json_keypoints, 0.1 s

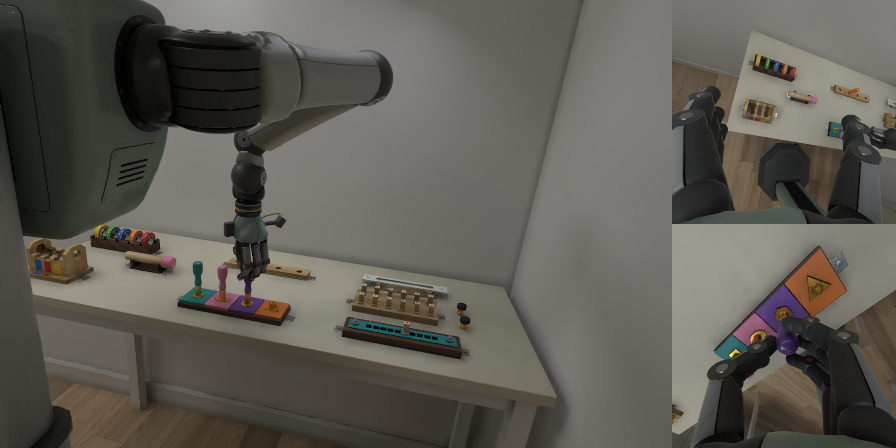R 421 -171 110, 1 0 -100, -69 -72 -1, 18, tips 0 -15 144, 23 7 144, 0 20 147, -23 8 144. L 432 384 439, 62 -18 -77, 2 -97 25, 126, tips 0 76 145, 23 -74 147, 0 -74 147, -23 -74 147. Base. Camera -411 -427 520, 95 6 -30, 9 -99 9
{"right": {"points": [419.2, -171.3, 230.0, 433.9, -157.6, 110.2, 408.0, -184.7, 109.8], "thumb": [0.0, -14.9, 144.1], "index": [23.0, 7.5, 143.6], "middle": [0.0, 20.4, 146.9], "ring": [-23.0, 8.1, 143.6]}, "left": {"points": [357.8, 405.4, 531.3, 433.2, 312.8, 457.3, 430.1, 454.3, 421.2], "thumb": [0.0, 75.8, 144.9], "index": [23.0, -74.1, 146.5], "middle": [0.0, -74.1, 146.5], "ring": [-23.0, -74.1, 146.5]}, "base": [0.0, 0.0, 0.000]}

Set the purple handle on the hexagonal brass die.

{"right": {"points": [419.3, -170.8, 228.5, 431.4, -165.8, 108.7, 410.4, -175.0, 108.3], "thumb": [0.0, -2.2, 139.2], "index": [23.0, 6.7, 143.3], "middle": [0.0, 3.1, 141.9], "ring": [-23.0, 7.6, 143.4]}, "left": {"points": [358.0, 405.3, 531.1, 433.4, 312.7, 457.1, 430.4, 454.3, 421.1]}}
